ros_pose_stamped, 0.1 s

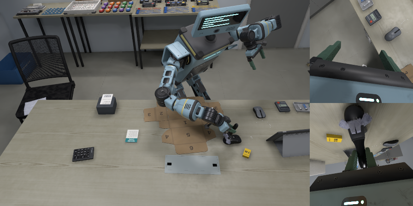R 644 -295 110, 34 64 -69, -88 47 0, 24. L 440 168 277, 41 30 -86, 16 -95 -26, 110. Base. Camera 1174 -1159 1169, -63 41 -66, 59 81 -6
right_pose: {position: {x: 0.6443, y: -0.2952, z: 0.1099}, orientation: {x: -0.473, y: 0.787, z: 0.204, w: 0.340}}
right_gripper: {position: 0.0238}
left_pose: {position: {x: 0.4398, y: 0.1676, z: 0.2772}, orientation: {x: -0.963, y: -0.051, z: -0.220, w: 0.145}}
left_gripper: {position: 0.1100}
base: {forward: 0.0000, left: 0.0000, turn_left: 0.000}

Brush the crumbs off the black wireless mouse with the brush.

right_pose: {position: {x: 0.6384, y: -0.3048, z: 0.1008}, orientation: {x: -0.473, y: 0.787, z: 0.205, w: 0.339}}
right_gripper: {position: 0.0003}
left_pose: {position: {x: 0.4402, y: 0.1676, z: 0.2769}, orientation: {x: -0.963, y: -0.051, z: -0.219, w: 0.146}}
base: {forward: 0.0001, left: 0.0000, turn_left: 0.000}
